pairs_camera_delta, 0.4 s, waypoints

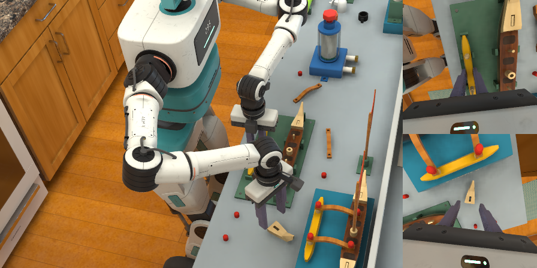R 190 220 1573, 14 68 72, -73 56 -39, 58. L 171 49 1786, 14 68 72, 94 15 -31, 21. Base. Camera 1368, -14 -68 -72

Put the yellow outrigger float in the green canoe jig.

R: position x=+0 y=+0 z=+0 | L: position x=+0 y=+0 z=+0 rotation rx=+0.1 ry=-0.1 rz=-0.1 grip=+19
